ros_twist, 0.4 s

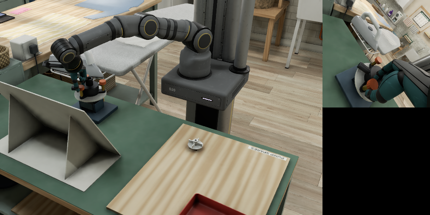R 464 -279 135, 0 0 -100, -97 -25 0, 17, tips 13 19 104, 13 60 105, 5 36 62. Base. Camera 1377 569 811, -74 -41 -53, -49 87 1

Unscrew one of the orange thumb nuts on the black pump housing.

twist: {linear: {x: -0.002, y: -0.002, z: 0.000}, angular: {x: 0.00, y: 0.00, z: 0.02}}
gripper: {position: 0.010}
thumb: {thumb_x: 0.000, thumb_y: 0.007, thumb_z: 0.001}
index: {index_x: 0.000, index_y: -0.007, index_z: 0.000}
middle: {middle_x: 0.000, middle_y: 0.000, middle_z: 0.000}
cmd_vel: {linear: {x: 0.000, y: 0.000}, angular: {z: 0.000}}
